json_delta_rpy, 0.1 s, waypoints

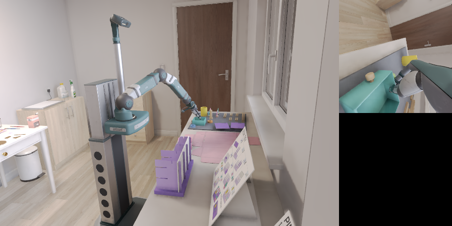R 398 641 50, 55 6 -83, -21 98 -7, 0, tips 14 41 124, 17 53 125, 6 52 125. Base. Camera 856 -1271 669, -35 90 -28, 94 35 -5

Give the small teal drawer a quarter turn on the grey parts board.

{"arm": {"position": {"x": 0.1, "y": -0.3, "z": -2.8}, "thumb": {"thumb_x": -1.2, "thumb_y": 27.7, "thumb_z": -13.4}, "index": {"index_x": 2.6, "index_y": -17.8, "index_z": -7.7}, "middle": {"middle_x": -0.9, "middle_y": -10.2, "middle_z": -5.4}}}
